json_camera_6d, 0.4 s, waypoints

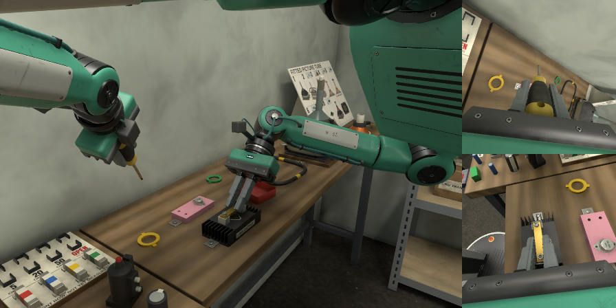R 8 109 728, -41 86 -30, -81 -19 55, 13. L -200 -4 633, -2 43 90, 33 -85 41, 31. Camera 414, 0 -94 -35
{"right": {"position": [0.008, 0.109, 0.728], "rotation": [-0.418, -0.472, -0.776, -0.811, -0.190, 0.553], "gripper": 0.013}, "left": {"position": [-0.200, -0.004, 0.633], "rotation": [-0.943, -0.306, 0.129, 0.332, -0.849, 0.412], "gripper": 0.031}}

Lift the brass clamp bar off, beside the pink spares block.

{"right": {"position": [0.008, 0.087, 0.726], "rotation": [-0.418, -0.471, -0.777, -0.811, -0.191, 0.552], "gripper": 0.000}, "left": {"position": [-0.200, -0.005, 0.633], "rotation": [-0.944, -0.305, 0.130, 0.331, -0.850, 0.411], "gripper": 0.000}}
